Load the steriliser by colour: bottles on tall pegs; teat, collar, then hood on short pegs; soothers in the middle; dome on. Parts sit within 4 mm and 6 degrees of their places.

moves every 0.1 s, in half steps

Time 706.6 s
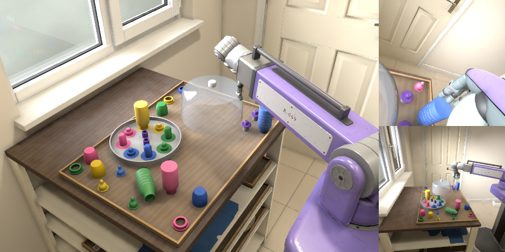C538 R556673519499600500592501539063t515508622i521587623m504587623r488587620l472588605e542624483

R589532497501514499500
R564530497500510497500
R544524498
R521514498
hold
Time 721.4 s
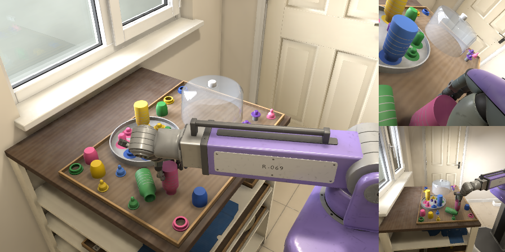C538 R482691444500600500552500586047t515517622i521579623m504578623r488576619l472577607e496639412

Rt501517496i500492499m500494498
R503494500m500493498
R503486500t500514497i500491499m500490498r500496500l501497500
R503470500t500512498i500492500
R500450503t500510498i500493500m501491499
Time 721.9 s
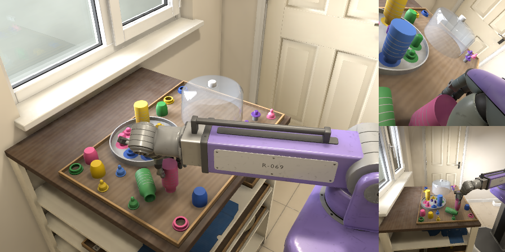C538 R482687444500600500552500586044t516518622i521577623m503577623r488572619l473574608e496637412

R497424509t500510498i499495500m501494499
R490404516t499508499i499497500
R479400530500502500500t499506499i500499500m500496499
R467404543500504500500t499504500i500499500
R455418559500504500500t500503500i500499500
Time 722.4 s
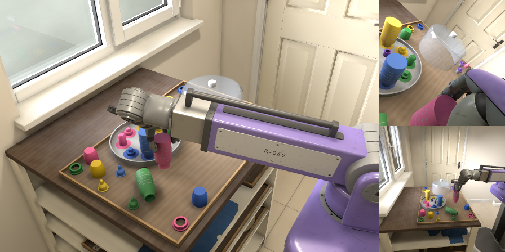C538 R477665450500600500553500585046t515516622i521578623m504577623r488571619l473573607e491620417

R448430569500504500500i499500500m500496500
R440444578500504500500t500503500i500501500
R435456582500506500500
R434468584500506500500t500503499m501497499
R434476586501506501500
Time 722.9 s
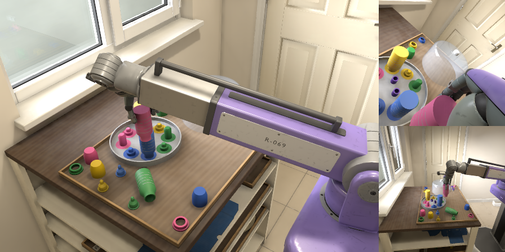C538 R462654469500600499557501582047t515516622i521579623m504577623r488571619l473573607e474608434

R433484588501506501500t500504499i500499500m501496499
R433494588501506501500t500508499i500497500m500495499
R433504588501506501500t500512499i500495500m500494499
R434510584501506501500
R441516576t500508499i500497500m500495499
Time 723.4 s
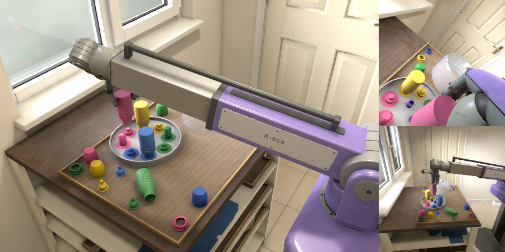C538 R445654490500600499561500579045t515517622i521578623m504577623r488571619l473573607e455607454

R449520565501504501500t500505499i500498500
R463520550t500504499i500499500m500496499
R475516535t500503499
R489506517i500500499
Rt500503500
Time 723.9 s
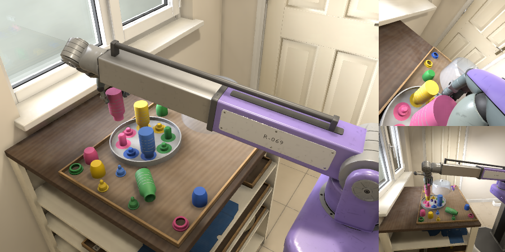C538 R437658500500600500562500578046t515516622i521578623m504577623r488571619l473573607e445611464

Rt500503500i500501500m500497500
R503498500t500506499i500499500m500496499
Rt500507499i500498500
R503506500i500497500m500495499
R503520500500502500500
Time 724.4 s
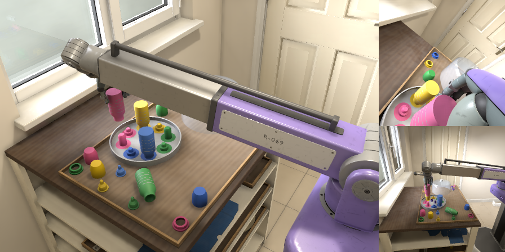C538 R437659500500600500562500578046t515516622i521577623m504577623r488571619l473573607e445611464

R504536501t500505499i500499500m500496499
R504546501497500500500
R504552501t499504499
R503560500
R503562500t499505499m501495499
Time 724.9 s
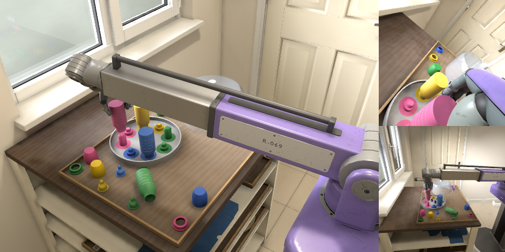C538 R437672500500600499562501578046t515516622i521577623m504577623r488571619l473573607e445621465

R503554500t500507499i500498500
R503544500
R503540500m500495499
R503538500
R503530500
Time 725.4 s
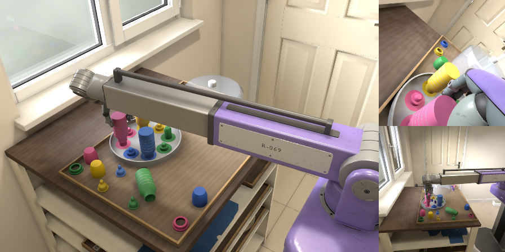C538 R437683500500600499562501578046t515516622i521577623m504577623r488571619l473573607e446632465

R503522500
R503518500t500506500i500499500
R503514500m500496499
R503508500
R503504500t500503500m500498500
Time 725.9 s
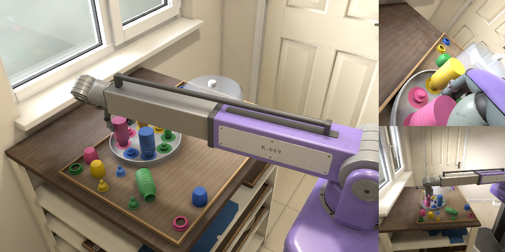C538 R437688500500600499562501578046t515516622i521577623m504577623r488571619l473573607e446636465

Rt500500499i500499500m500499500
Rt500499499i500501500m500501500r500501500l500501500
hold
Rt500499500i500502500m500501500r500502500l500502500
Rt500498500i500502500m500501500r500502500l500502500
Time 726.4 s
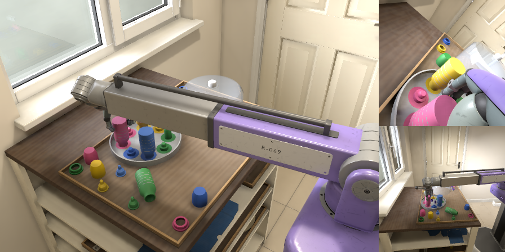C538 R437688500500600499562501578049t515515622i521579623m504578623r488573619l473575607e445636465

Rt500495500i500505500m500505500r500506500l500505499
Rt500494500i500507500m500507500r500511500l500509498
Rt500496500r500512500l500509498
Rl500508498
R503492500
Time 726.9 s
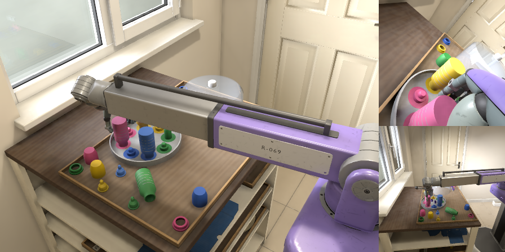C538 R437688500500600499562501578062t515509622i521586623m504585623r488585619l473586605e446636465

R503482500t500501500
R503468500
R503454500
R503438500
R501424501
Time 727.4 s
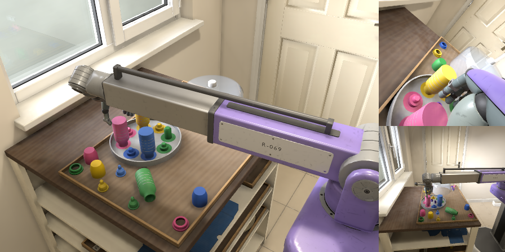C538 R437678500500600499562501578061t515510622i521586623m504585623r488586619l473587605e446629465

R503420503
R504426501
R503440500
R503454500
R503472500
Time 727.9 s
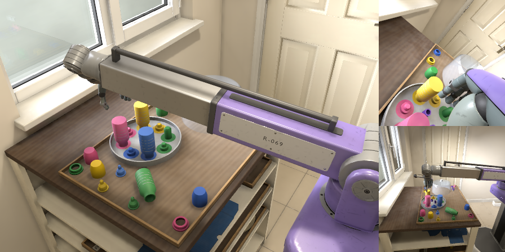C538 R437663500500600499562501578061t515510622i521586623m504585623r488586619l473587605e445615465

hold
R503494500
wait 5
R504496498
hold
hold
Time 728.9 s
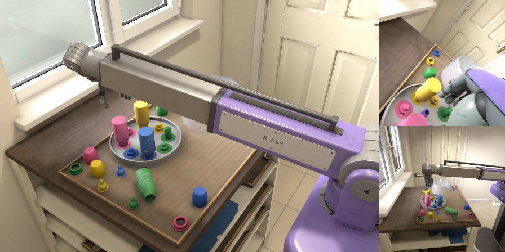C538 R437662500500600499562501578061t515510622i521586623m504585623r488586619l473587605e446614465

hold
R503490500t500499500i500501500m500501500r500501500
R503482500
R503470500497500500500
R504466498496498499500
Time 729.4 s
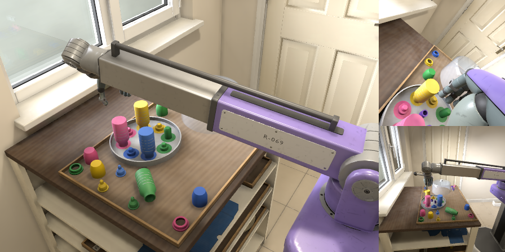C538 R437658500500600498562502578062t515509622i522587623m504586623r488587619l473587605e446611465

R508478491489488497500
R512496484479478496500
R514508480473470496500
R514510480470468496500
R515510478472468498500
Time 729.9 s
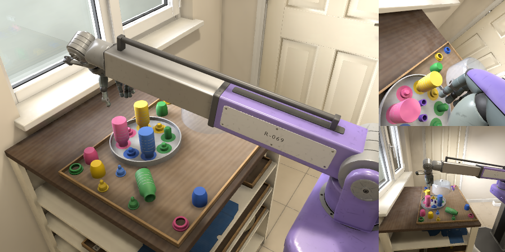C538 R440658495505598480545516588063t515509622i522587623m504586623r488587619l473587605e449608467

R515510478472468498500
R515510476473468499500
R514510477475468501500
R515510478475468501500
R515510478475468501500
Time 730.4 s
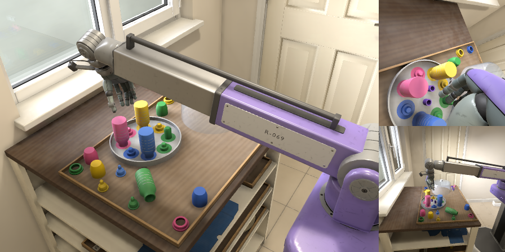C538 R443661489514591461521536591063t515509622i522587623m504586623r488587619l473587605e455608469

R515510476475466503500
R514512474476466505500
R515512476478466506500
R515510476478466506500
R515510476478466509500
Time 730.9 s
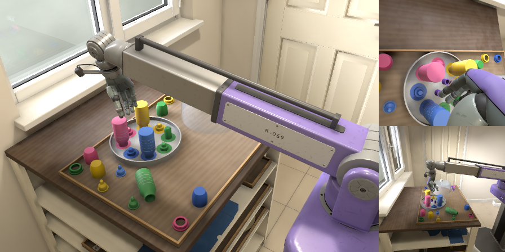C538 R446664482524583449493553584063t515509622i522587623m504586623r488587619l473587605e461610471

R515510476478466509500
R514512474479466510500
R514510474479466510500
R515510473479466513500
R516510474481466515500
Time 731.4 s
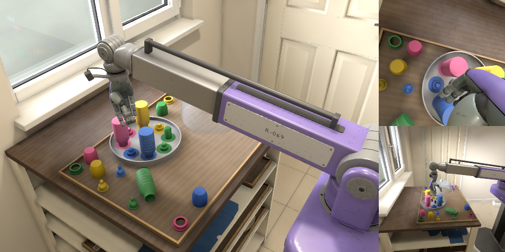C538 R449667475532576444465565567063t515509622i522587623m504586623r488587619l473587605e466613473

R515512473482466516500
R515512473482466516500
R516512471483466517500
R516510471483466517500
R515510473485468519500
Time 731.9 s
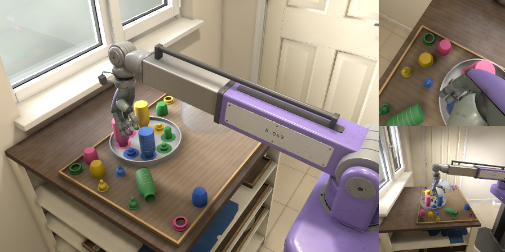C538 R453670468539573444439566544063t515509622i522587623m504586623r488587619l473587605e473618473

R515510473486468520500
R516510471488468521500
R516510471486468523500
R516510471488468524500
R516510471489470526500
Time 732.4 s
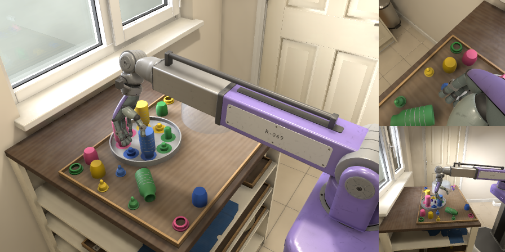C538 R456673462540575447419556517063t515509622i522587623m504586623r488587619l473587605e480623472

R518510470491470527500
R519510471491472527500
R519510471491472527500
R519510471492472528500
R518510470494472530500
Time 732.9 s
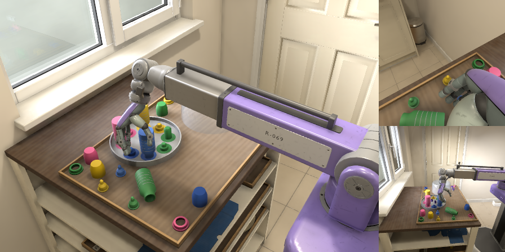C538 R459677455534580451407535492063t515509622i522587623m504586623r488587619l473587605e488628470

R518510470494474533500
R518510470494474533500
R519512471496476533500
R518526476498480528500
R515542481498486523500
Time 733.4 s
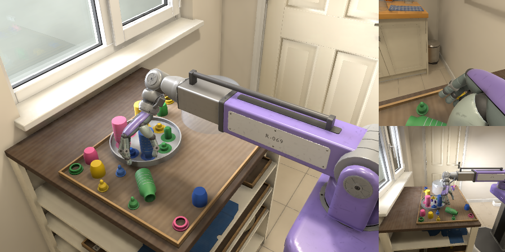C538 R463682448522586454404510472063t515509622i522587623m504586623r488587619l473587605e497635466

R507556490499492513500
R504562496
R503554500
R503538500
R501518501
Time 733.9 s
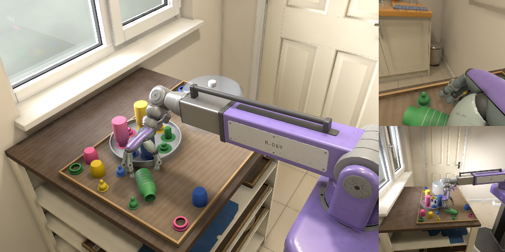C538 R463694447520586454405506470063t515509622i522587623m504586623r488587619l473587605e499647466

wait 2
R503498500
hold
R503502500
R503508500
R501520501499500501500
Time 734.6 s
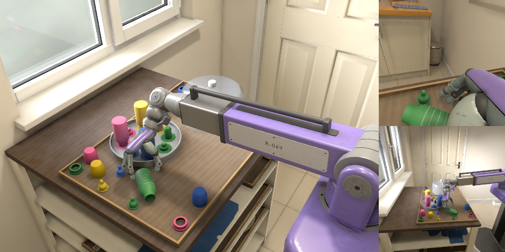C538 R463695447520586454405506470063t515509622i522587623m504586623r488587619l473587605e499649466

R500532500
R500536500
R501532501
R503524500501502501500
R503518500
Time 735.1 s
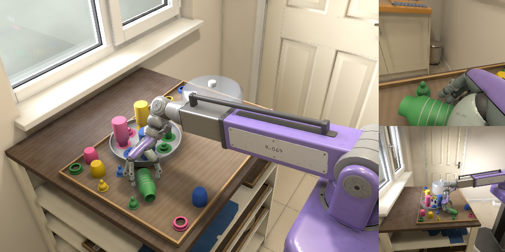C538 R463703447519586453405505471063t515509622i522587623m504586623r488587619l473587605e499655466

R503512500
R501510501
hold
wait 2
Rt500502500i499496500m500496500r500496500l500497501
Rt500506500i499492500m500493500r500493500l500494502
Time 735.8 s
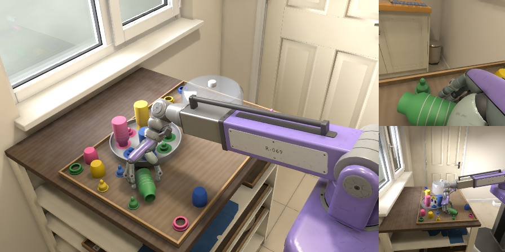C538 R463705447519587454404505471062t515509622i521586623m504586623r488586619l473587605e499657466

Rt500509500i500494500l500496501
Rt500509500i500495500m500495500r500495500l500496501
Ri500495500m500495500r500495500l500495501
Rt500499500i500497500m500498499r500494500l500494501
Rt501506499i500494500m500496499
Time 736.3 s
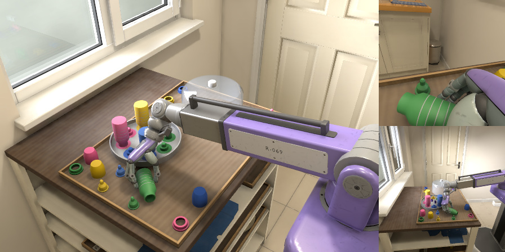C538 R463705447519587454404505471048t515515622i521578623m504578623r488578619l472578607e499657466

Rt501515497i500492500m500496499r500499500
Rt501516497r500499500
Rt500519496i500489499m500493499l500497500
R503496500i500488499m501491499l500494501
R503492500
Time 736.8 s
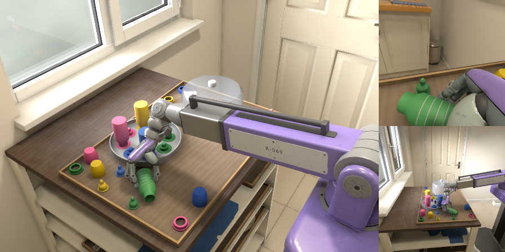C538 R463705447519587454404505471045t516516622i521577623m504576623r487577620l472575607e499657466

R501486499t500516497i500490499m500493499
R500482500t499514498i500492499m500495499r500498500l501500500
R500474500t498510498i500494499m500496499l501502500
R501466501t497508498i500495499
R503458500t498508499i500496500
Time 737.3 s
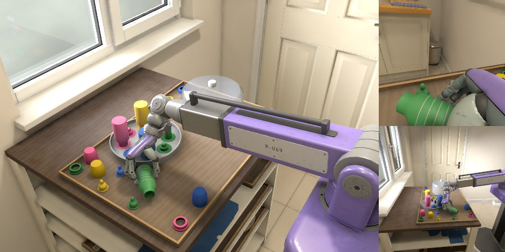C538 R463700447519587454404505471046t515515622i521576623m504576623r487576620l473575608e499653466

R503458500t499511498i500495500
R503464500t499515497i500493499r500498500
Rt499514497i500493499
Rt499512498i500494499
Rt500513498
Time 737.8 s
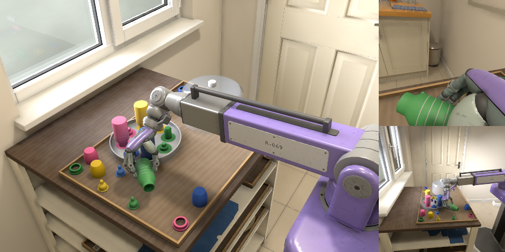C538 R463694447519587454404505471046t515515622i521576623m504576623r487576620l473576607e499648466

Rt500515497i500493500m500495499
R501496501t500517497r500497499
R501490501
R503482500t500515497
R503468500t499512498i500494499r500499500
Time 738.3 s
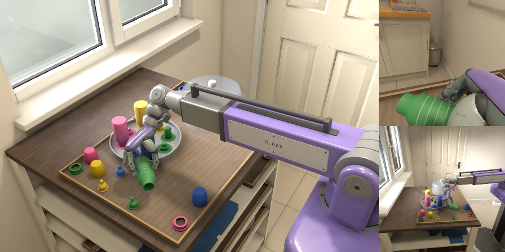C538 R463692447519587454404505471046t515515622i521576623m504576623r487575619l473576607e499647466

R503454500t499509498i500495499m500496499
R504444510503496508500t499507499i500496499
R509442520507494515500t499509499
R513452532513492524500t500514497i499493499
R518464539518490528500t500518496i499492499m501495499r501498500
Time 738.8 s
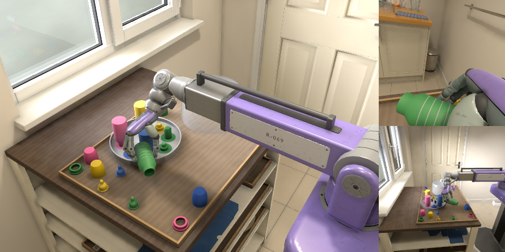C538 R464680452511591460406497467046t515515622i521576623m504576623r487576620l473576607e502637467

R518472542522492532500t501520496m501494499
R518474542525494532500t500519496i500491500l500499500
R518476539526496531500t500517497m500494499r500497499
R518476539526496528500
R518474542526490528500t500515497i500492499l500497500
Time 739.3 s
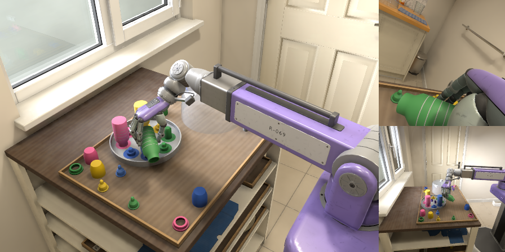C538 R467674462488597480410481460045t515515622i521576623m504576623r488575619l473575607e514632469

R519472546526484525500t500512498i500494499m500496499r500499500
R518472548526484525500t499509498i500496499l500497500
R519474546529490525500t499507499l500497500
R518476545532492525500t499510498i500495499
R519476543532494525500t499515497i500493500m500495499
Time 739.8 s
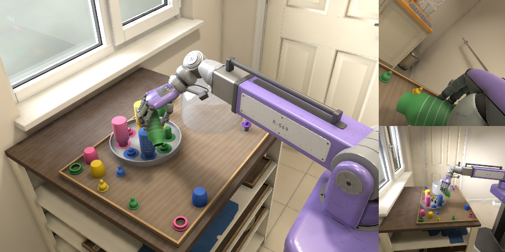C538 R471668474468595501420474445046t515515622i521576623m504575623r488575619l472573607e522628473

R518474545533494523500t499518496i500492499r500498500
R518476545533496523500t499519496
R517476543534496522500t499516497i500492499
R517478543534496519500l501498500
R517476543536496518500
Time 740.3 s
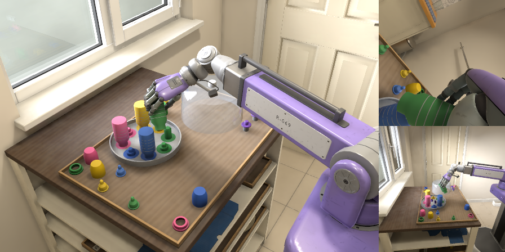C538 R474662486451584525427477435045t516515622i521576623m503575623r488575620l473573607e531626474

R517476543536496518500
R517476543537498516500
R517478543537498516500t498515497
R517478543539500515500
R517478543540500513500
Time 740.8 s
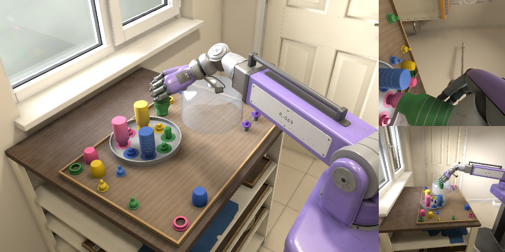C538 R477656498441565548431490428045t515515622i521576623m503575623r488575620l473573607e538626475

R515478545538502512500
R515484542537502510500
R511518529527502506500
R505552515516500504500
R503574506
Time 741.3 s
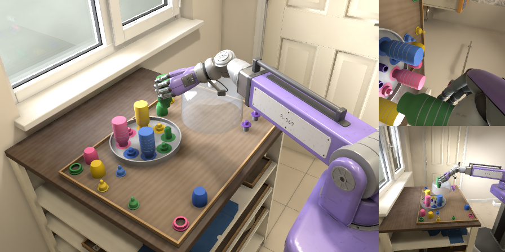C538 R479660506437548561431502428045t515515622i521576623m503575623r488575620l473573607e542630475

R501570501
R503554500
R501538499
hold
R501506499
